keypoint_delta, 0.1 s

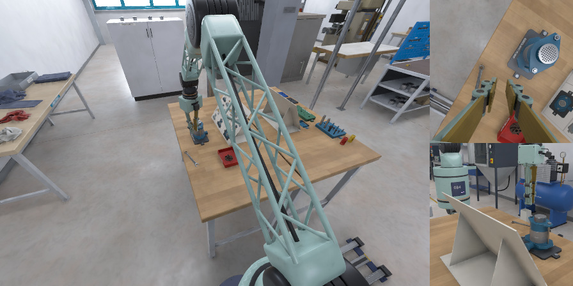R -143 673 902, 0 100 1, 73 -1 69, 24. Camera 858, 0 66 75, 100 0 0

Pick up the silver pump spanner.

R484517459500501497503501494
